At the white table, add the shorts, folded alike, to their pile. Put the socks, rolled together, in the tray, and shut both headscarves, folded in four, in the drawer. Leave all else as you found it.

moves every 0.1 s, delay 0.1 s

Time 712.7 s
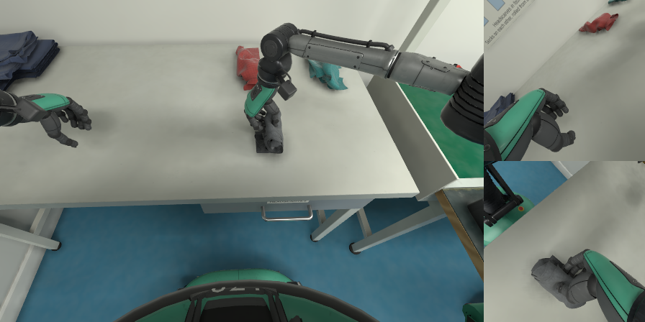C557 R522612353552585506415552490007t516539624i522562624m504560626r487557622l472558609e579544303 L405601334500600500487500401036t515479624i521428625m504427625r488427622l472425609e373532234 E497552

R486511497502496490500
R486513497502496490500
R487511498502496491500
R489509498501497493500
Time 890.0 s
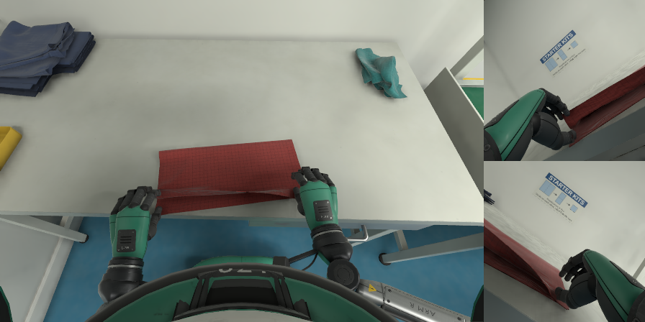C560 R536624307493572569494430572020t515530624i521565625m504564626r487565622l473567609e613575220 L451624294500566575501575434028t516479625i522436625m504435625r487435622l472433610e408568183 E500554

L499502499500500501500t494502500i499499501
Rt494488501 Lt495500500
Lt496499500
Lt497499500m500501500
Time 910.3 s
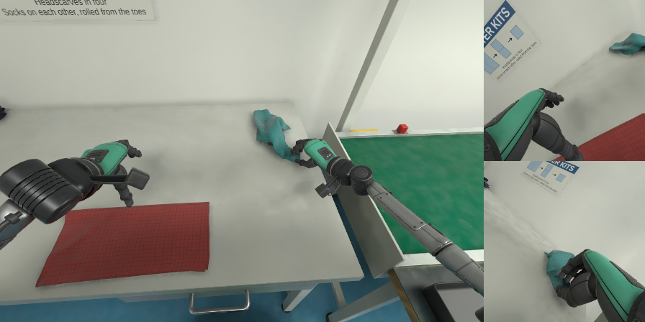C547 R549629377469580552459439568010t515535623i521560625m504560625r487560622l472563609e599588258 L441596328497597526510526404096t515513623i521394624m504394625r488393622l472396603e391580230 E494541

R500501500489500494500e518466524
R500502500488500494500t500496502
R499502502487500493500
R498502503486500492500t500494502
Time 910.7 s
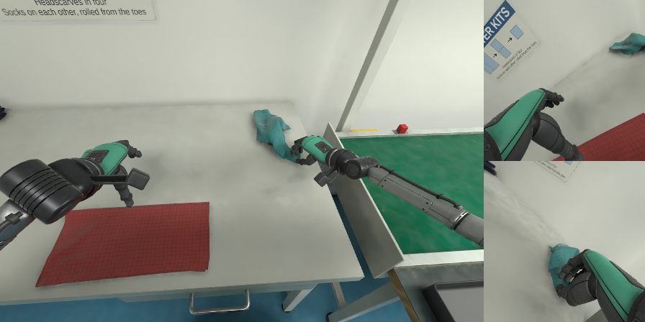C547 R549629377477589539455454577009t515536624i521560625m504560625r487560622l472563609e607575267 L441596328497597525510526404096t515513623i521394624m504394625r488393622l472396603e391580230 E494541

R498502503485500491500
R498503503485500491500t499493501
R499503502488500493500t499492501
hold
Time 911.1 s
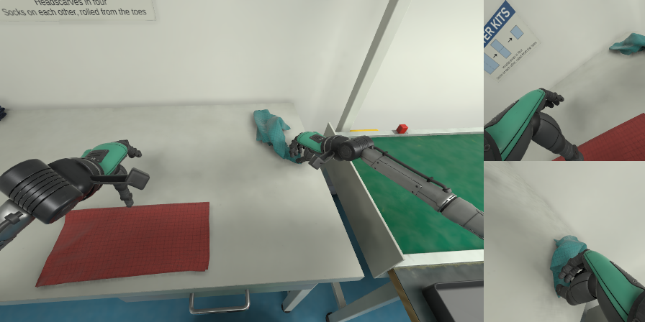C547 R549629378488597521451475583010t515535624i521560625m504560625r487560622l472563609e604575272 L441596328497597526510526404096t515513623i521394624m504394625r488393622l472396603e391581231 E494541

hold
Rt499493502
hold
Rt499489502i500504500m500504500r500504500l500504500
R498503501499499499500t499482501i500510500m500509500r500509500l500508500
R497503502498499499500t500477500i500511500m500511500r500509500l501509500
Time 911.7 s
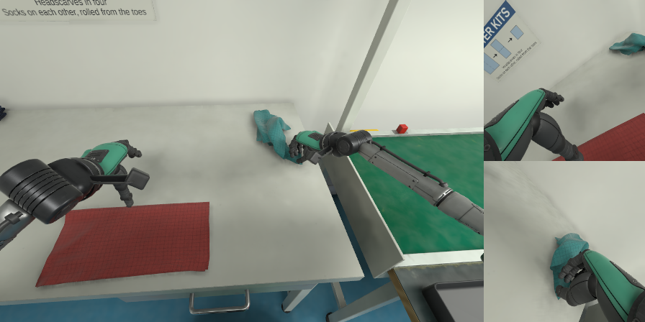C547 R550629378490598518451479584013t515533625i521561625m504561625r487561622l472564609e603574274 L441596328497597526510526404096t515513623i521394624m504394625r488393622l472396603e391581231 E494541

R496503502497498499500t500478499i500508500r500509500l500508500
R497504502497498499500t500483499i500504500
R497504502497498498500m500502500
R497504502497499498500t501492500
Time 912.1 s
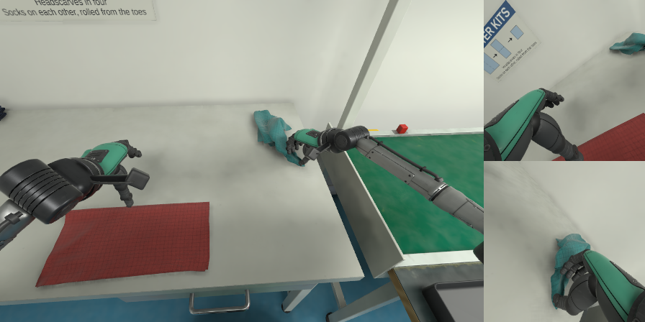C547 R549629379491598515449483584040t514516624i521571625m504571625r487572622l473574610e601574277 L441596328497597526510526404096t515513623i521394624m504394625r488393622l472396603e391581231 E494541

R497504503497499499500t501504501i500498500m500499500r500495500l500495500
R497503503498498499500t501515499i500494499m500497499r500493500l500494500
Rt502526496i500490498m500495499
Rt502527494i500489497m500495499
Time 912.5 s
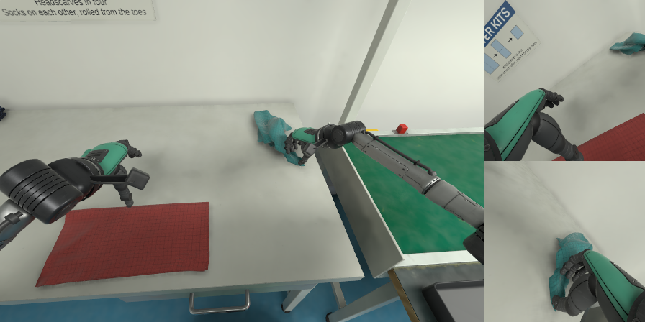C547 R548629380494599511447488584037t515518624i521570625m504570625r487569622l472571610e598573280 L441596328497597526510526404096t515513623i521394624m504394625r488393622l472396603e391581231 E494541

R499501500500500501500t501514497i500493499m500496500r500497500l500497500
Rt500501501i500498500m500497500r500496500l500495500
Rt498480505i500512503m500508502r500507500l500507500
hold
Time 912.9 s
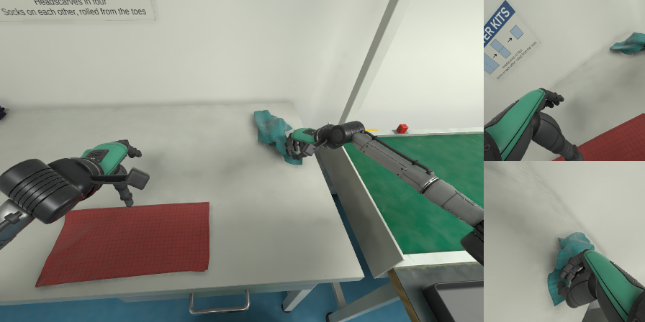C547 R548630380494599510446488584007t517540620i521560623m504565624r487564622l472566610e598573280 L441596328497597525510526404096t515513623i521394624m504394625r488393622l472396603e391580230 E494541

Rm500507501
Rt500491501
R500502500498500499500t500492501i500502500
R500503500496500497500t500492501
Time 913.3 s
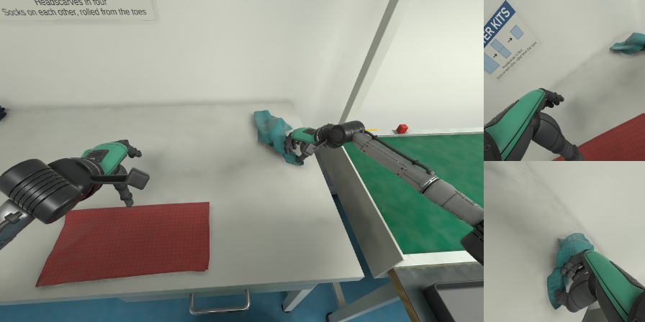C547 R547629380493599510446488584031t515525624i521571626m504572625r487573622l472575610e598573280 L441596328497597526510526404096t515513623i521394624m504394625r488393622l472396603e391580230 E494541

R499504501495500497500
R500504500495500497500t500493501i500502500
R500504500496500497500t500493501
hold
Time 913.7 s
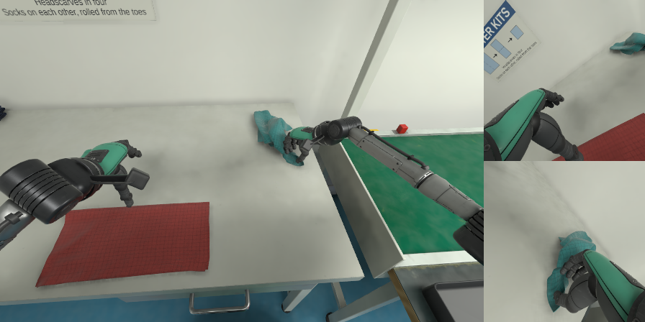C547 R547630381497600505446494584034t515522624i521571625m504572625r487573622l472575610e596573282 L441596328497597526510526404096t515513623i521394624m504394625r488393622l472396603e391580231 E494541

Rt500494501i500502500
hold
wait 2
Rt500503500i500497500m500496500r500494500l500496500
Rt500505500i500496500
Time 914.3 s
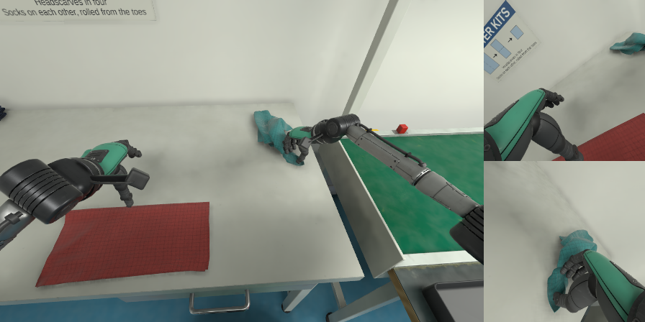C547 R547630381498600503446496584036t515521625i521572625m504572625r487573622l472575610e595572283 L441596328497597526510526404096t515513623i521394624m504394625r488393622l472396603e391581231 E494541

R500504498t500505500m500496500r500494500l500496500
Rt500505500i500496500m500496500r500494500l500495500
Rt500505500i500496500m500496500r500494500l500495500
Rt500505500i500496500m500496500r500494500l500494500
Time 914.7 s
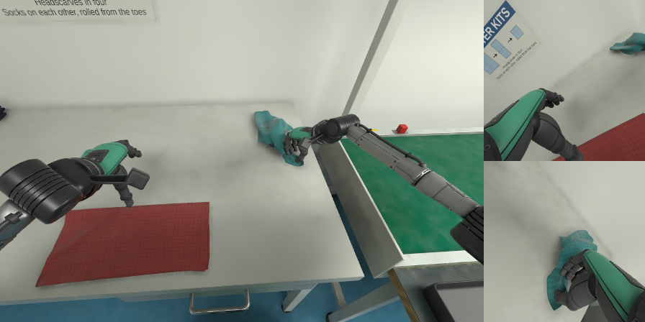C547 R547630380498600503446496584026t515526625i521567625m504566625r487564622l472569610e595572283 L441596328497597526510526404096t515513623i521394624m504394625r488393622l472396603e391581231 E494541

Rt500505500i500496500m500496500r500494500l500494500
Rt500505500i500496500m500496500r500494500l500494500
Rt501505500i500496500m500496500r500494500l501494500
Rt501506500i500496500m500496500r500494500l501494500
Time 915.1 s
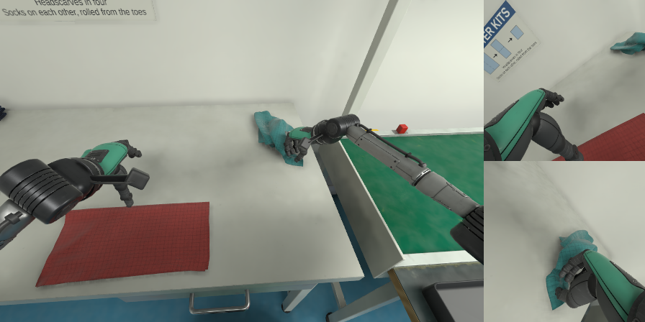C547 R547630380498600503446497584016t514531625i521562625m504562625r487557622l472561610e595572283 L441596328497597526510526404096t515513623i521394624m504394625r488393622l472396603e391581231 E494541

Rt500506500i500495500m500496500r500494500l500494500
Rt500506500i500495500m500495500r500494499l500494500
Rt500506500i500495500m500495500r500495499l500494499
Rt500506500i500494500m500495500l500494499
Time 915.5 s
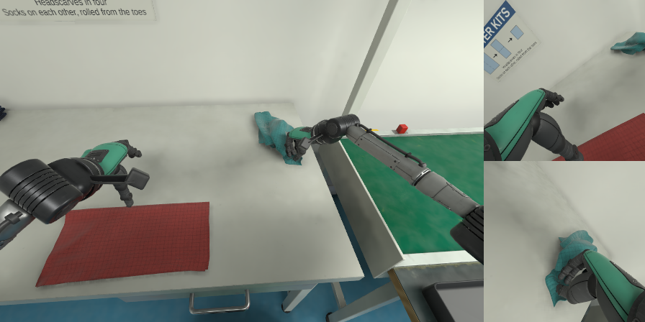C547 R547630380498600503446496584006t515536625i521558626m504557625r487549622l472554610e595572283 L441596328497597526510526404096t515513623i521394624m504394625r488393622l472396603e391581231 E494541

Rt500507500i500494500m500495500
Rt500508499i500493499m500495500
Rt500507499i500493498m500495500
Rm500495500
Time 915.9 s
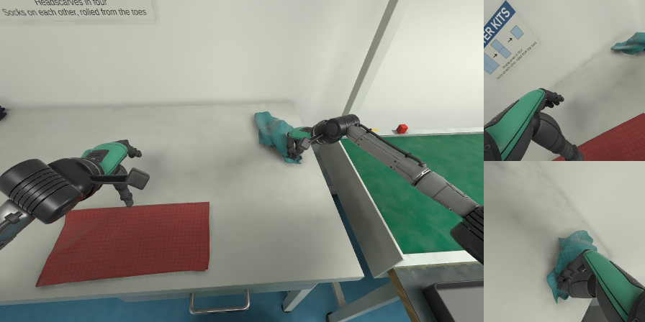C547 R547630380498600503446496584000t515542625i521552626m504551625r487547621l472549609e595572283 L441596328497597526510526404096t515513623i521394624m504394625r488393622l472396603e391581231 E494541

Rt501513495i499492497m500498498
Rt503527489i498485494m501494497
Rt505536482i497479490m501492495
hold
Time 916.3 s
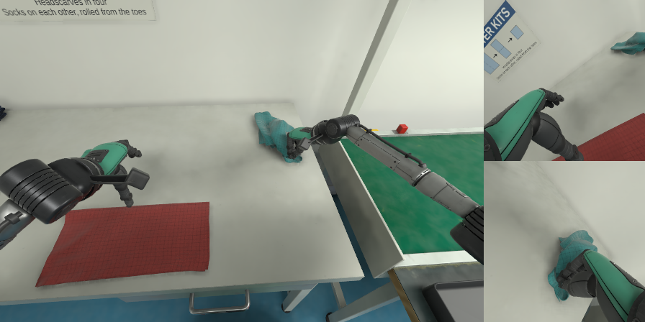C547 R547630380498600503446496584000t514547624i523551626m504548625r487547621l472549609e595572283 L441596328497597526510526404096t515513623i521394624m504394625r488393622l472396603e391580231 E494541

Rt505531484i496479490
R501502500m501492496
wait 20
R501498499500500500500
R501494498
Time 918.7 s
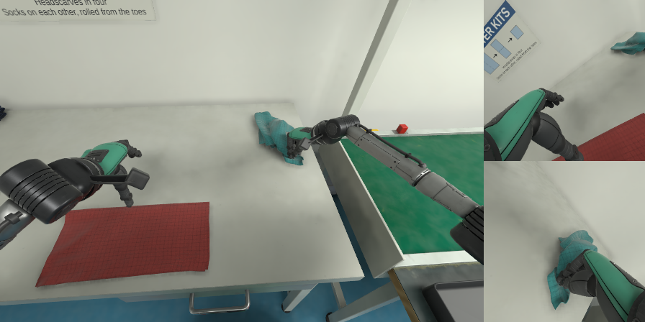C547 R547630380498600503446496584000t513550623i522551626m503548624r487547621l472549609e595572283 L441596328497597526510526404096t515513623i521394624m504394625r488393622l472396603e391581231 E494541

R499487497501500501500
R498482495502500502500
R496481493503501502500
R495482491504502502500
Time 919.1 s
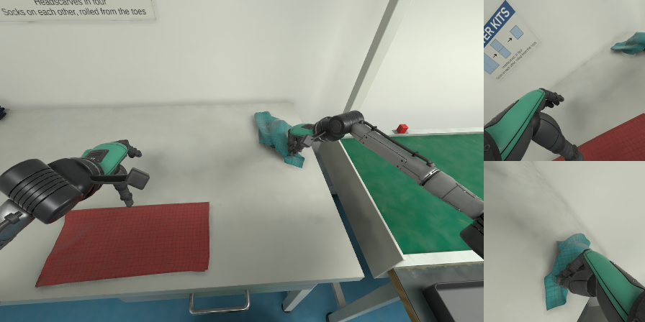C547 R547625379497600505446494584000t513550623i522551626m503548625r487547621l472549609e598571281 L441596328497597525510526404096t515513623i521394624m504394625r488393622l472396603e391580230 E494541

R493483490504502503500e513495492
R494483490503502503500t502494501i499499500m501502501r500504500l500504500
R495486492503501502500t501493501
R496490494t500494500i500499500m500503501
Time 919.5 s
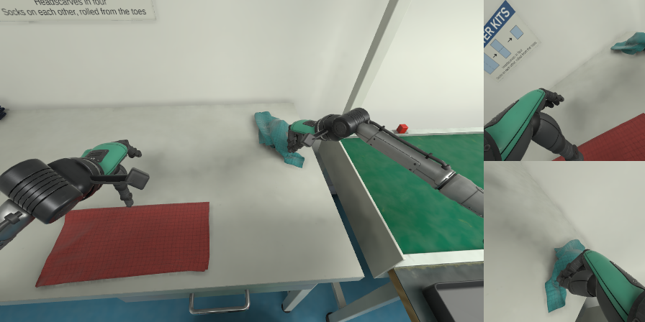C547 R544618375494599510449488585000t514547624i522553626m504549625r487549621l472551609e603570278 L441596328497597525510526404096t515513623i521394624m504394625r488393622l472396603e391580230 E494541

R497495497501500501500
R499498499t500500499i500498499m499502501
Rt500502499i500498499
Rt501502499
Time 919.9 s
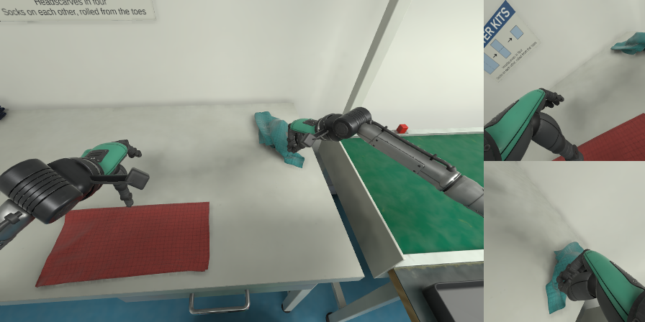C547 R543616374493599512450486585000t513542624i522550626m503551626r487551621l472553609e604569277 L441596328497597525510526404096t515513623i521394624m504394625r488393622l472396603e391580230 E494541

Rt501502499
Rm501499499
Rt501503499
Rt501504499
Rm500499500
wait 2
Rt501503499i500502501
hold
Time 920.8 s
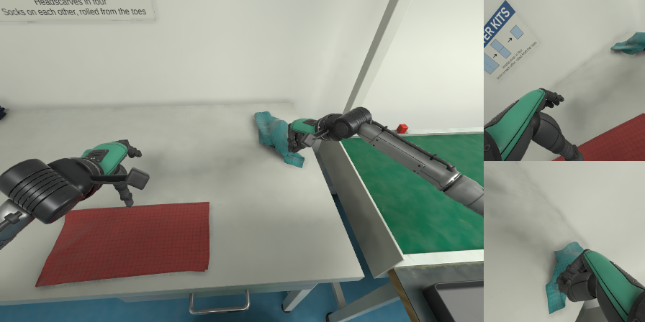C547 R543616374493599512449486585000t513542624i522548625m503550626r487551621l472553609e604569277 L441596328497597525510526404096t515513623i521394624m504394625r488393622l472396603e391580230 E494541

hold
hold
Rt501503499
hold
hold
Rt501503499i500499500
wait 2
Rt501504499m500498499
R501500500500501500500t501501499i501501500m500501499r500502501l500503501
R502502502499503499500t501488501i501512502m499510501r500513502l498511502
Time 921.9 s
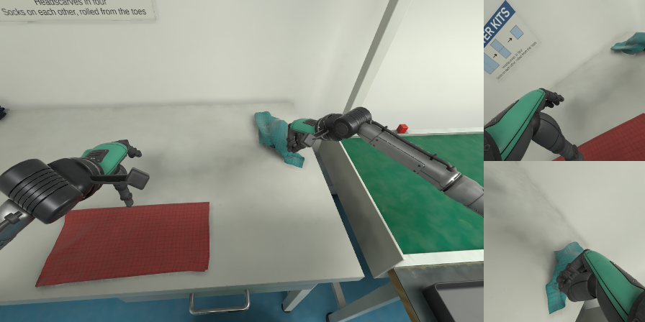C547 R543616374493599512450486585000t513543623i522551626m503550626r487551621l472553609e604569277 L441596328497597525510526404096t515513623i521394624m504394625r488393622l472396603e391580230 E494541

R504504503498505499500t501475501i501524501m499520501r499524501l500525501
R505505505498506499500t501471501i500528501m501522501r500527500l500522500
R506506506498507499500t500480500i499517499m501515499r501517499
R506507507497508499500i498509499m501512499r501508499l501509499
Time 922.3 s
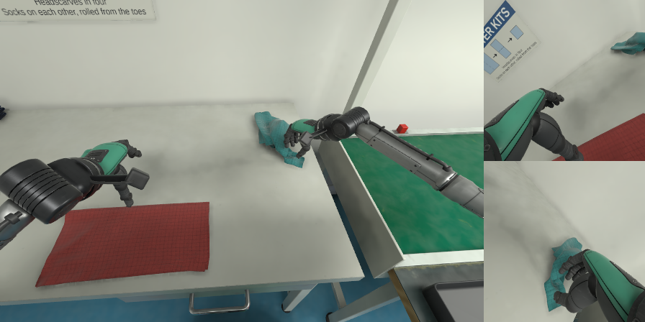C547 R545618375495599510455489589040t514518624i523576627m503571626r487577623l471576610e603570277 L441596328497597525510526404096t515513623i521394624m504394625r488393622l472396603e391580230 E494541

R506507506497509499500t501498500i498502498
R506507507497508498500
R505506506498507498500
R505505505498506499500
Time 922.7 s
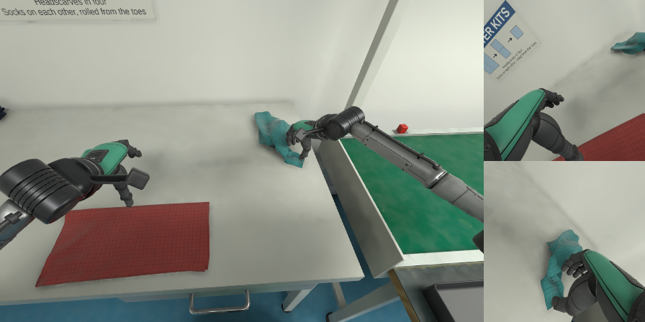C547 R548621378497600506465493594051t515513624i521580625m504580626r487581622l472583610e601571279 L441596328497597525510526404096t515513623i521394624m504394625r488393622l472396603e391580230 E494541

R503503502
hold
hold
hold
hold
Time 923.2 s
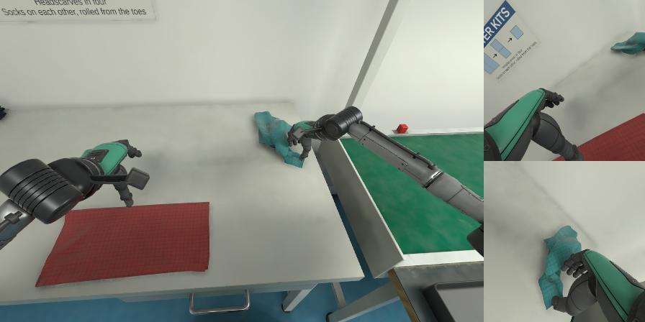C547 R549622379498600505469494595051t515513624i521580625m504580626r487581622l472583610e599571280 L441596328497597525510526404096t515513623i521394624m504394625r488393622l472396603e391580230 E494541

hold
R500500500500501500500
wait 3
R500502500
R500505500
R500510500
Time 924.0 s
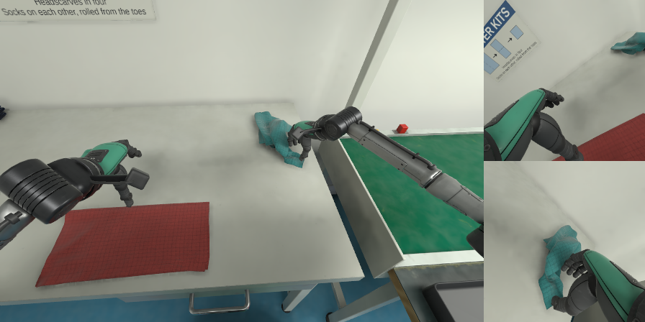C547 R549622379498600505470494595051t515513624i521580625m504580626r487581622l472583610e599572280 L441596328497597525510526404096t515513623i521394624m504394625r488393622l472396603e391580230 E494541

R500513500
R500514500
R500514500
R499511499
